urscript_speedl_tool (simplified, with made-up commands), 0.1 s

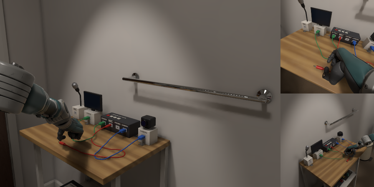R -307 407 911, -37 88 29, 61 0 79, 7, tips 17 31 106, 18 63 108, 6 43 74, -10 41 66, -21 39 59. Base. Camera 441, 0 22 97, 100 -1 0

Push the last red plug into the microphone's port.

speedl(in_tool([0.000, 0.000, 0.000, 0.00, 0.00, 0.00]), a=5)
rq_move(238)
set_thumb([0.000, 0.000, 0.000])
set_index([0.000, 0.000, 0.000])
set_middle([0.000, 0.000, 0.000])
set_ring([0.000, 0.000, 0.000])
set_little([0.000, 0.000, 0.000])
set_base([0.000, 0.000, 0.00])
